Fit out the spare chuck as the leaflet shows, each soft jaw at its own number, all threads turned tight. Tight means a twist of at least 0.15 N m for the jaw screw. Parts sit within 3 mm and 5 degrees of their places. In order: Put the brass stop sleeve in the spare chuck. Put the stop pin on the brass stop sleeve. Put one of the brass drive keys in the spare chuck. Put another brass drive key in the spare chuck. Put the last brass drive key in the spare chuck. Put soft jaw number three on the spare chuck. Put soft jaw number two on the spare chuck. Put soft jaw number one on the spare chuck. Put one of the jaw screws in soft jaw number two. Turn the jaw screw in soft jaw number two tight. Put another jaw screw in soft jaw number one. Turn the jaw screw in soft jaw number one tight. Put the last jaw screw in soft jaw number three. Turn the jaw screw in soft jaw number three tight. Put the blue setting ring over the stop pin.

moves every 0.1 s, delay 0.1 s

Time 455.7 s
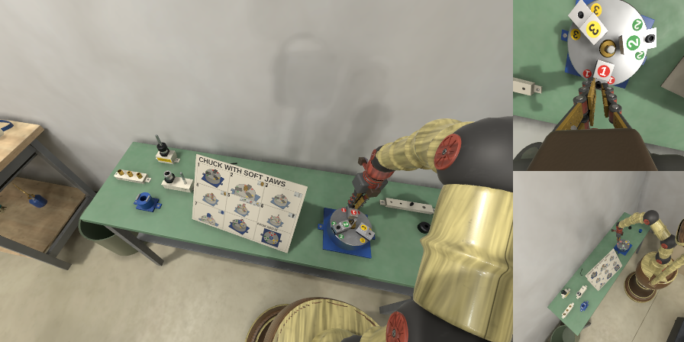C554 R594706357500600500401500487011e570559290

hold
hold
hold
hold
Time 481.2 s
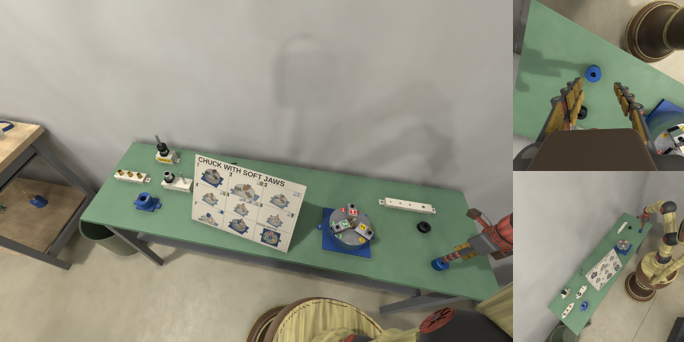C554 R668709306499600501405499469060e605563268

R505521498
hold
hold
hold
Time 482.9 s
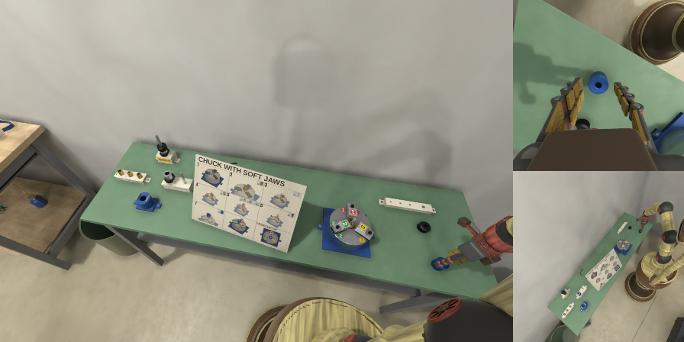C554 R669722307500600500405500468060e611571273

hold
hold
hold
hold
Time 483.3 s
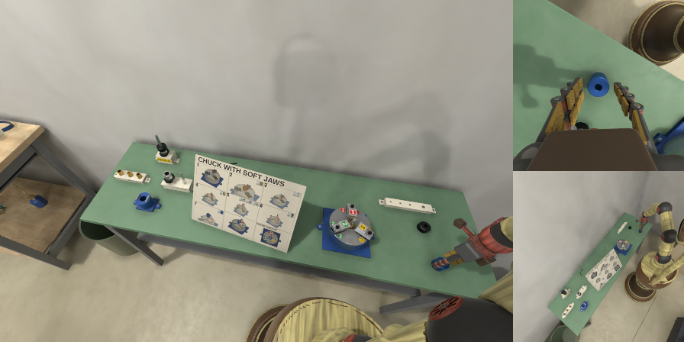C554 R668723307500600500405500468060e612572273

hold
R499499499500500500470
hold
R499498499
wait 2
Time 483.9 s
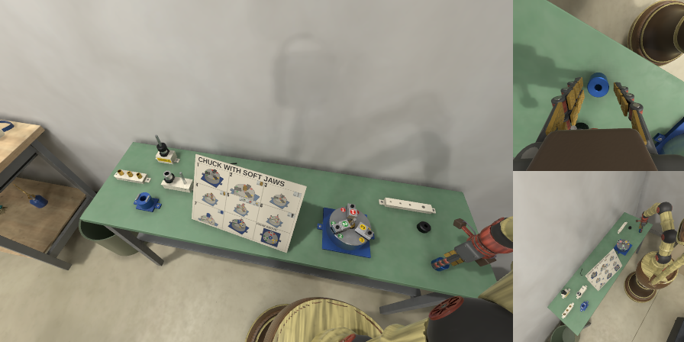C554 R668723307500600500405500468053e612572273

hold
hold
hold
R499497499
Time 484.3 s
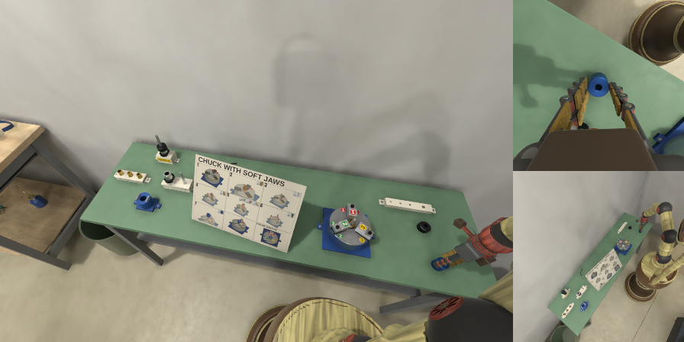C554 R668723307500600500405500468041e612572273

R499488499
R498476500
R495460501
R490449502
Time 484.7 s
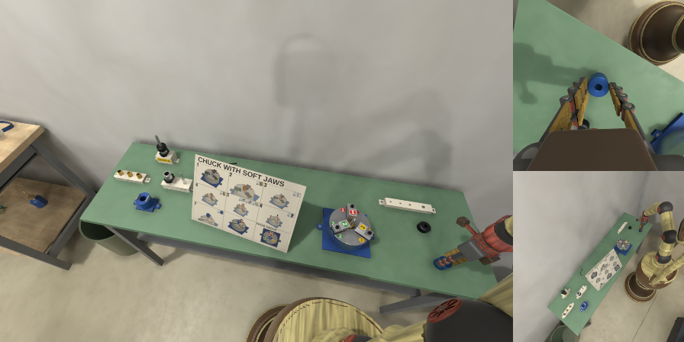C554 R667716307500600500405500468041e607567271

R483442506
R473443510
R462450515500500501500
R452460519
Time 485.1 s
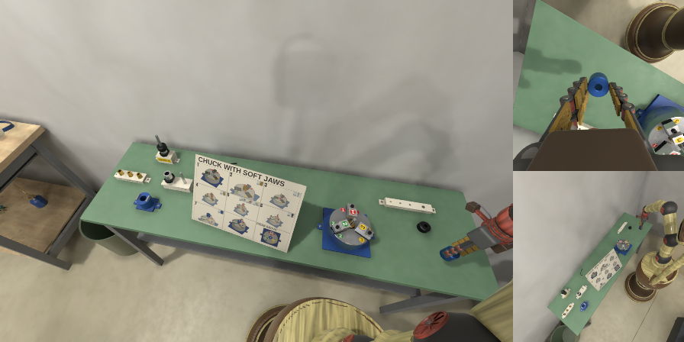C554 R659695311501600500405501468041e594554266

R445474522
R441484524
R438493525
R438496525
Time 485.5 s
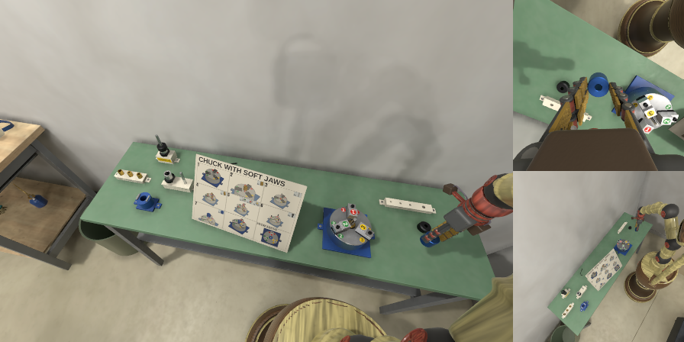C554 R637687320501600500405501468041e580548265

R438499525
R438499525
R437500525
R438500524
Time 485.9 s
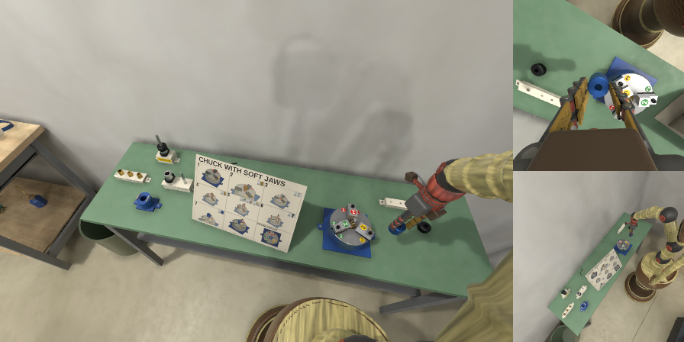C554 R613687330502600500405501468041e570546267

R441502523
R448503521
R462507515
R476509509
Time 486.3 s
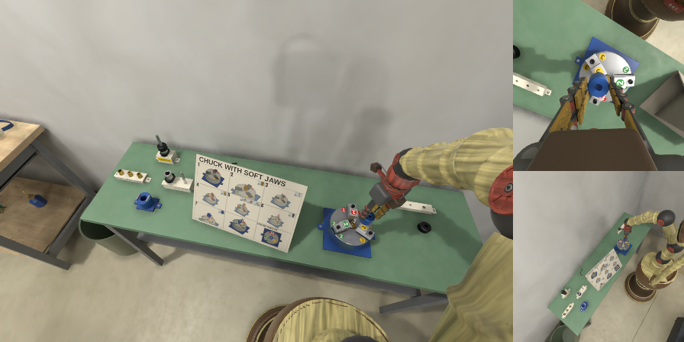C554 R593689338502600499405501468041e564546269

R489507503
hold
R501499499
hold
